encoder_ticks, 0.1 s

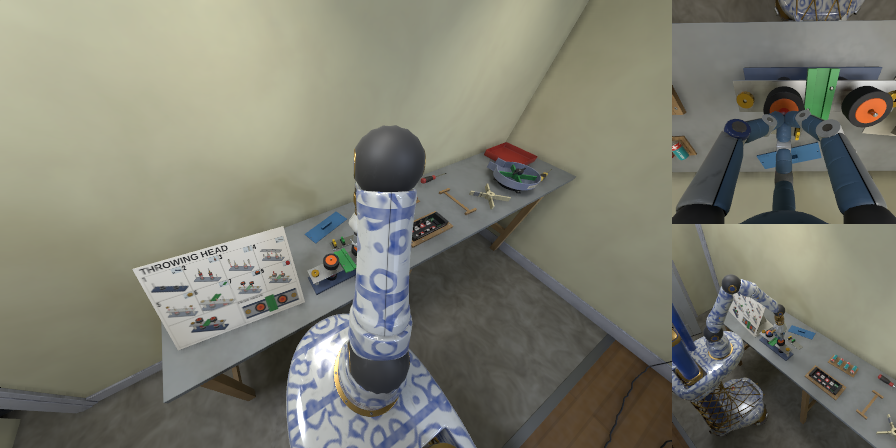R joints 26 24 -6 117 4 40 -93, 408 -205 156, 0 0 -100, 51 86 0, 1, tips 0 -9 147, 8 5 147, -7 4 148. Torso joints 579. Base. Camera 10 113 802, 59 -32 -74, -48 -88 0
2341,2319,1983,3375,2091,2498,984,1,0,-9,147,8,5,147,-7,4,148,579,0,0,2048

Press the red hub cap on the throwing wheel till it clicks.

2342,2322,1984,3375,2092,2494,984,0,0,-7,146,4,3,145,-2,1,145,579,0,0,2048
